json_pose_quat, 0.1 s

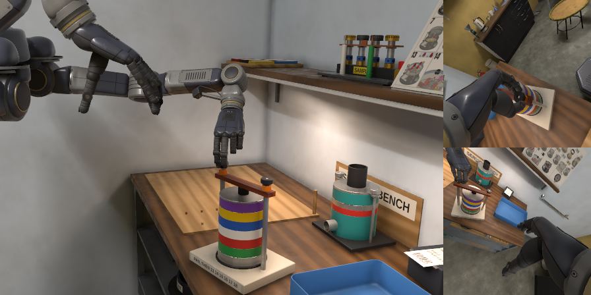R 339 -431 474, 0 0 -100, 100 0 0, 96, tips 15 -12 123, 21 106 124, 4 106 125, -13 107 122, -28 104 102. L 582 -81 273, 0 0 -100, 32 95 0, 21, tips 16 -30 124, 24 -65 125, 6 -66 125, -10 -43 56, -22 -42 51. Base. Camera 379 -1206 589, 17 96 -24, 99 -17 2
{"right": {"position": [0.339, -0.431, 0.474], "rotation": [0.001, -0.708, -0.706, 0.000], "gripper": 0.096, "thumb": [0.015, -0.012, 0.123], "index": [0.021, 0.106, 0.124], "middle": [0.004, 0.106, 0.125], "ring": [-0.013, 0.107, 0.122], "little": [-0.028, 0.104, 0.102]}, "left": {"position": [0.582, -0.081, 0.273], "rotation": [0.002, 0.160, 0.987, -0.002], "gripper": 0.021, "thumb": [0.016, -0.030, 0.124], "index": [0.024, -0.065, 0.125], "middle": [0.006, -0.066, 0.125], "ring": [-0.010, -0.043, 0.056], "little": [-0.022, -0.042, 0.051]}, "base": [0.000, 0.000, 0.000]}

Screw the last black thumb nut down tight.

{"left": {"position": [0.583, -0.082, 0.273], "rotation": [0.000, 0.053, 0.999, 0.001], "gripper": 0.023, "thumb": [0.016, -0.028, 0.124], "index": [0.024, -0.067, 0.125], "middle": [0.005, -0.067, 0.125], "little": [-0.021, -0.042, 0.051]}}
